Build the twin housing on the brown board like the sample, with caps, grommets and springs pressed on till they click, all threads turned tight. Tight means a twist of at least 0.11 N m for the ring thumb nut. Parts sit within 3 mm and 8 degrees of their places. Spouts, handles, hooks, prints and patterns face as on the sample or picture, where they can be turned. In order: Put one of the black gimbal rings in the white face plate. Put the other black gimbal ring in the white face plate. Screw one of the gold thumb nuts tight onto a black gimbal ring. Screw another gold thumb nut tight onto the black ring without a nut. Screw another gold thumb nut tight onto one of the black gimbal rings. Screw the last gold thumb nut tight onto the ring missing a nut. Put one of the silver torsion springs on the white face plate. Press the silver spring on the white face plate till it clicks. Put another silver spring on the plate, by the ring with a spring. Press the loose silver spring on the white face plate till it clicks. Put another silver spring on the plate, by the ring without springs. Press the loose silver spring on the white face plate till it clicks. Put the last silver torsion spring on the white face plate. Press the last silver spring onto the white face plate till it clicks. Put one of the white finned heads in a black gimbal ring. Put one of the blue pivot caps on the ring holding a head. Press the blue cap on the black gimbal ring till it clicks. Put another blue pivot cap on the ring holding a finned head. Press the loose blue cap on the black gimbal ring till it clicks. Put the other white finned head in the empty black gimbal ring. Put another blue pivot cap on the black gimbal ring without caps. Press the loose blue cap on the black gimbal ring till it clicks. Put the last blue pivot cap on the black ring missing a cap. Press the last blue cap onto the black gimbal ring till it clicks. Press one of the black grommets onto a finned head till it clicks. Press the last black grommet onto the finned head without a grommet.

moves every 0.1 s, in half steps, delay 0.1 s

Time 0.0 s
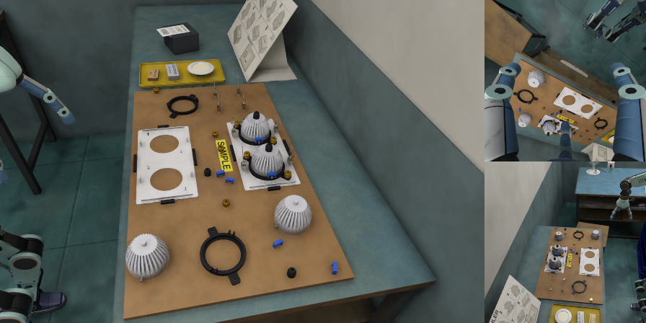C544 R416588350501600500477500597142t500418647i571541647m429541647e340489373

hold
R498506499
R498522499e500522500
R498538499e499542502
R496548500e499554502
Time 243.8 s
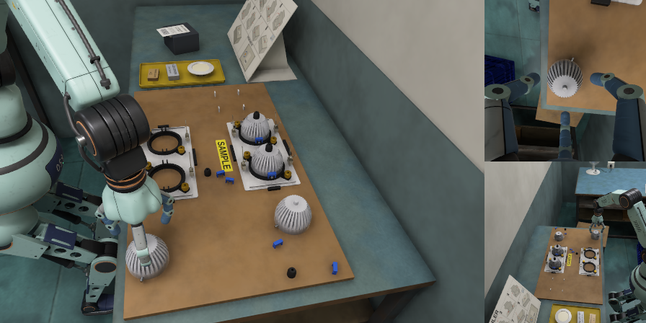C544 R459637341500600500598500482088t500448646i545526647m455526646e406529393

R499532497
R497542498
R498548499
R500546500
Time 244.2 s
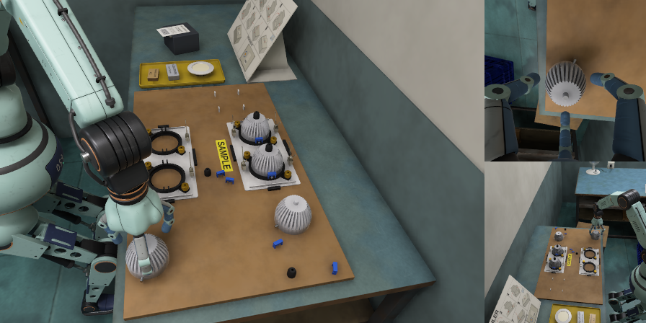C544 R459645340500600500598500482088t500448646i545526647m455526646e408532391

R500536500
R500522500
R500510500
R500504500
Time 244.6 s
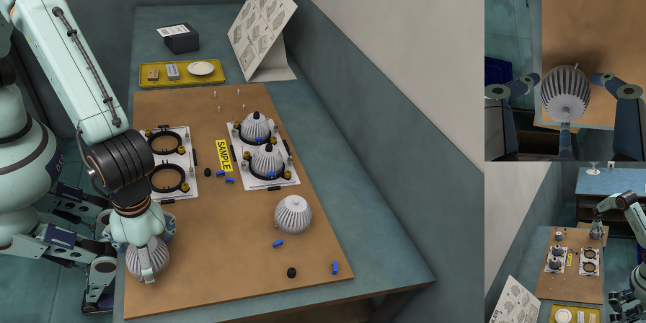C544 R459652340500600500598500482088t500448646i545526647m455526646e411535389

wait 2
Rt500505500i496497500m504497500
hold
Rt500505500i496497500m504497500
Rt500505500i496498500m505498500
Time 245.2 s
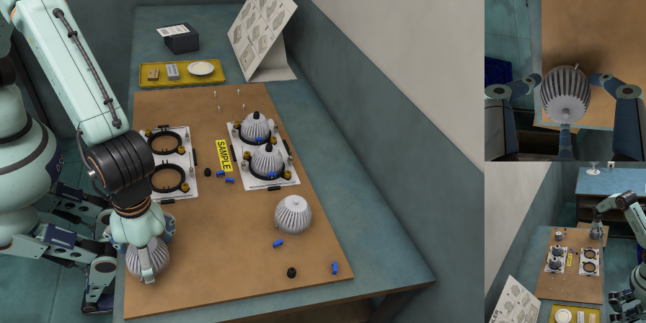C544 R459652340500600500598500482082t500451646i542524647m457524646e411535389

Rt500505500i496498500m505498500
Rt500501500i499500500m501500500
Rt500505500i492495499m508495499
Rt500511498i484491497m515491497
Rt500515497i479488495m520488495
Ri480489495
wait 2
Rm519490496
R500496500
R500492500
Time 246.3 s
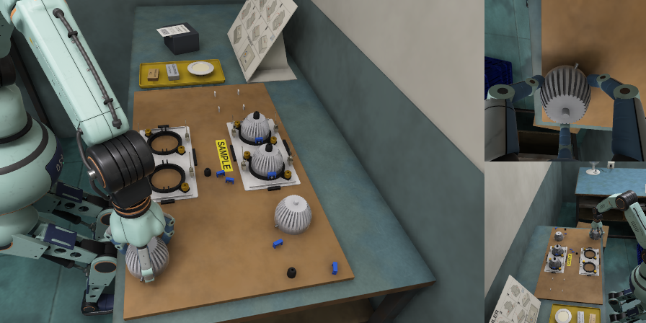C544 R459652340500600500598500482074t500456646i540522647m460522646e411535389

R500480500
R500468507500498500500
R500460538500494500500
R500458571500490500500
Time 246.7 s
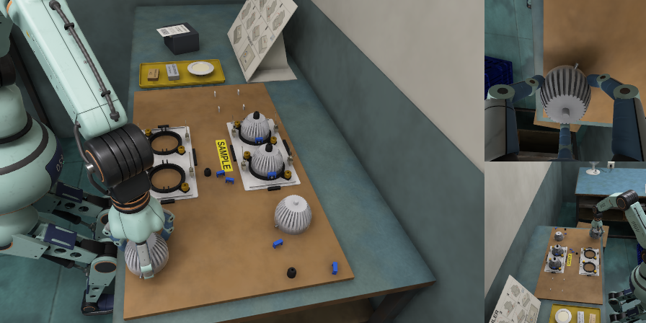C544 R459647342500600500598500483074t500456646i540522647m460522646e409531392

R500466597500488500500
R500474613500486500500
R498478619502486501500
R498480619502484501500
